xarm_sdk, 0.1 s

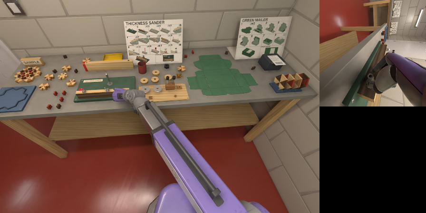R 516 617 45, 69 31 -65, -42 91 -1, 1, tips 14 31 122, 16 61 122, 7 34 80, -9 30 73, -17 31 64. Base. Camera 26 197 729, 57 20 -80, 33 -94 0
arm.set_servo_cartesian([515.6, 617.0, 45.5, -179.5, 49.5, -154.9])
arm.set_gripper_position(10)
arm.move_thumb(14.0, 31.3, 122.4)
arm.move_index(15.9, 60.8, 122.0)
arm.move_middle(6.8, 34.0, 80.1)
arm.move_ring(-8.5, 29.9, 72.6)
arm.move_little(-17.3, 30.8, 64.2)
base.move(0.0, 0.0, 0.0)

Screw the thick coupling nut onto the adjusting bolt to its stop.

arm.set_servo_cartesian([517.0, 616.1, 45.0, -206.9, 46.4, -175.4])
arm.set_gripper_position(0)
arm.move_thumb(15.3, 34.5, 121.9)
arm.move_index(16.0, 59.5, 121.9)
arm.move_middle(6.8, 35.0, 83.1)
arm.move_ring(-8.6, 30.5, 73.8)
arm.move_little(-17.2, 32.1, 67.4)
